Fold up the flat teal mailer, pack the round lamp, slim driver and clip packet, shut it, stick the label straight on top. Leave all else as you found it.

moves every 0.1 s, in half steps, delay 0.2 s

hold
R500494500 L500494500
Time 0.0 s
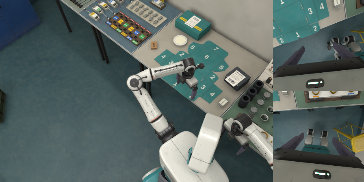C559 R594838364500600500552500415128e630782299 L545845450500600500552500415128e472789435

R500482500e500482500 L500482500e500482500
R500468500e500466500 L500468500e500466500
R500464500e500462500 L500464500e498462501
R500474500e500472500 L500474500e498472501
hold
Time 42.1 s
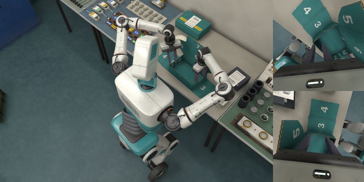C559 R576871489502600500424502435062e589793417 L530863522510598481599492510029e452799556

L468504562510536503500e472504502
L468508562510538503500e477506502
L471510562510538500500e477510502
L471516562510536500500e477512502
L472522561508536501500e477512502
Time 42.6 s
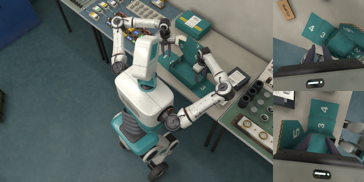C559 R576871489502600500424502435062e589793417 L521863537504599487597493478029e445801557

L474528560508536501500
L477530561508536501500
L478534559510538500500
L480538558510538500500
L481538556508534501500
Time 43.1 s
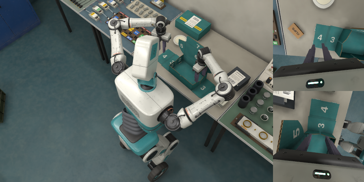C559 R576871489502600500424502435062e589793417 L514869553501600494584496446029e439805557

L483534552507530500500
L490524534506520501500
L497512517503510500500
L502506506
hold
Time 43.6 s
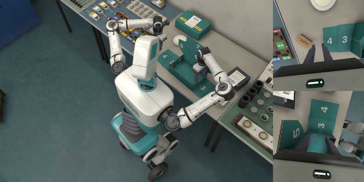C559 R576871489502600500424502435062e589793417 L509877564500600500567500426029e435810558

hold
hold
L507520500500502500470
L513536498500504500500
L515544497498506501500
L516544498498506501500e517504503
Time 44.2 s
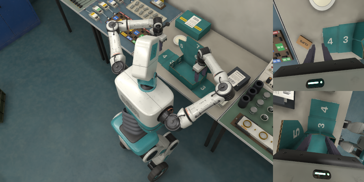C559 R576871489502600500424502435062e589793417 L510880564500600500566500425029e435810558

L512538499
L508528497
L508518494
L512508489
L515504487
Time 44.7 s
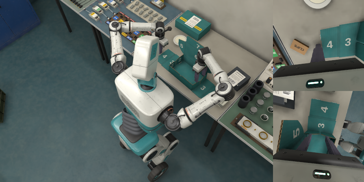C559 R576871489502600500424502435062e589793417 L512889563500600500564500423000e439812559

L512502489500500500500
L511496492502500496500
L511486492504502492500
L511474492508502484500
L512466489514502475500
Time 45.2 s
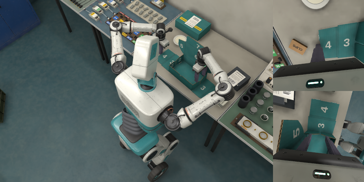C559 R576871489503600499424502435062e589793417 L513887562501600504564502423000e439812559

L517462486516500474500
L521460481514500475500
L524464475511502480500
L528470473507502485500
L531476468
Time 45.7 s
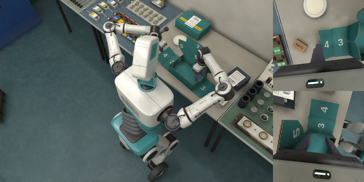C559 R576871489503600500424502435062e589793417 L516877559520596519564502423000e428811557

L535482463
L539490458e540476504
L537496459
L539500458
L533506464
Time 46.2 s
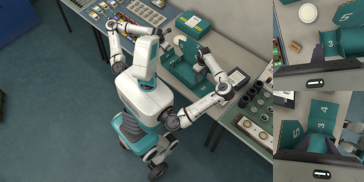C559 R576871489502600500424502435062e589793417 L523872550523595520564501423000e434808557

L499500506
L461494552
L443504575499500498500
L446526573
L461554552
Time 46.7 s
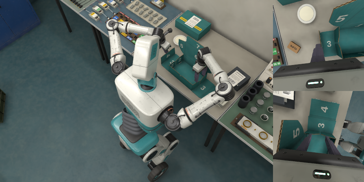C559 R576871490502600500424502435062e589793417 L522871551523595520563500423000e436807557

L476566532
L490546514
L499518506
hold
hold
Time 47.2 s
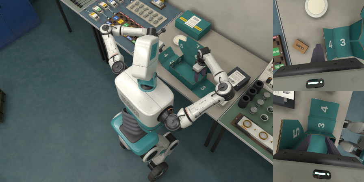C559 R576871490502600500424502435062e589793417 L514882561524595520563500423000e423815556

L508500494497500500540e503490500
L517498486495500496540
L519498482494500495540
L517498483494500495540
L519500482493500497540
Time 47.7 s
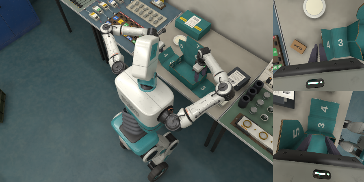C559 R576871490502600500424502435062e589793417 L516881559526595517563496423029e424813556

L519498482492500496500
L518490484493500490500
L518476484491500484500
L519470482491498480500
L524474475489498478500
